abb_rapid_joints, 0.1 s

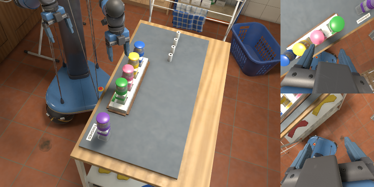R joints -29 -5 138 0 -114 0, 376 -55 1110, 28 16 -95, 48 -88 0, 94. L joints -6 20 107 -3 -115 18, 560 179 1107, 21 3 -98, 23 -97 2, 69. Torso joints 831. Base. Camera 1383 -16 1950, -56 22 -80, 27 96 7
T_ROB_R: MoveAbsJ [-28.6,-4.7,138.0,0.1,-114.4,0.1], vmax, fine, tool0;
T_ROB_R: g_MoveTo 94.0;
T_ROB_L: MoveAbsJ [-5.7,19.7,107.0,-3.3,-114.8,17.6], vmax, fine, tool0;
T_ROB_L: g_MoveTo 69.2;
Set_torso [830.7];
Set_base [0.0,0.0,0.0];

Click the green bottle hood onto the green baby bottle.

T_ROB_L: MoveAbsJ [-5.7,19.7,106.9,-3.2,-114.6,17.6], vmax, fine, tool0;
Set_base [-0.2,0.0,0.0];
